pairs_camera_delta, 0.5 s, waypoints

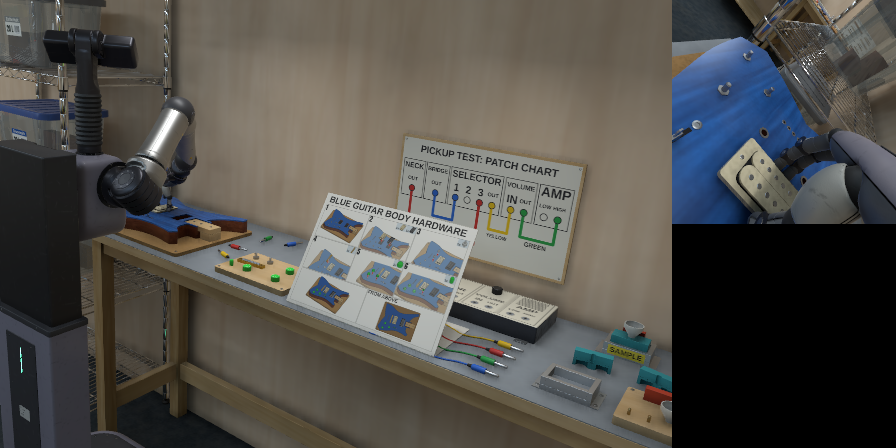R -579 -57 2107, -8 95 29, -81 -23 54, 40, tips 12 12 105, 20 65 106, 5 65 105, -8 37 47. Base. Camera 655, 8 -96 -28

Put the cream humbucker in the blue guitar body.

position x=+10 y=-24 z=-11 rotation rx=-0.4 ry=+0.5 rz=+0.0 grip=+13 thumb thumb_x=+0 thumb_y=-7 thumb_z=+0 index index_x=+0 index_y=+8 index_z=+0 middle middle_x=+0 middle_y=+8 middle_z=+0 ring ring_x=+0 ring_y=-1 ring_z=+1 | base forward=+0 left=+0 turn_left=+0.0
